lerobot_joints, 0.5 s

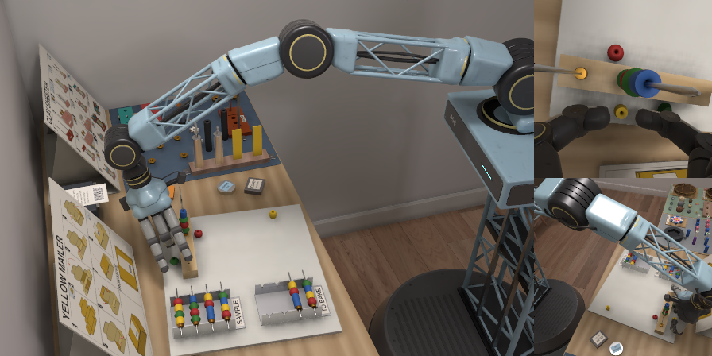R joints 9 77 20 46 -14 76 -95, 890 -7 41, -29 10 -95, -14 98 14, 28, tips 0 -27 158, 30 124 157, 0 24 160, -30 122 159. Torso joints 585. Camera 841 1237 1228, -12 -76 -63, -99 16 0
{"j1.pos": 9.5, "j2.pos": 76.6, "j3.pos": 19.6, "j4.pos": 46.0, "j5.pos": -14.3, "j6.pos": 76.2, "j7.pos": -95.3, "grip.pos": 18, "thumb_x.pos": 0.0, "thumb_y.pos": -26.6, "thumb_z.pos": 157.6, "index_x.pos": 30.3, "index_y.pos": 124.0, "index_z.pos": 157.4, "middle_x.pos": 0.0, "middle_y.pos": 24.4, "middle_z.pos": 160.2, "ring_x.pos": -30.3, "ring_y.pos": 122.1, "ring_z.pos": 159.3, "t1.pos": 585.1}

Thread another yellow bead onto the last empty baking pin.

{"j1.pos": 9.4, "j2.pos": 77.1, "j3.pos": 19.6, "j4.pos": 46.1, "j5.pos": -14.3, "j6.pos": 75.5, "j7.pos": -95.4, "grip.pos": 19, "thumb_x.pos": 0.0, "thumb_y.pos": -26.4, "thumb_z.pos": 157.7, "index_x.pos": 30.3, "index_y.pos": 123.7, "index_z.pos": 157.6, "middle_x.pos": 0.0, "middle_y.pos": 24.9, "middle_z.pos": 159.7, "ring_x.pos": -30.3, "ring_y.pos": 126.1, "ring_z.pos": 155.4, "t1.pos": 585.0}
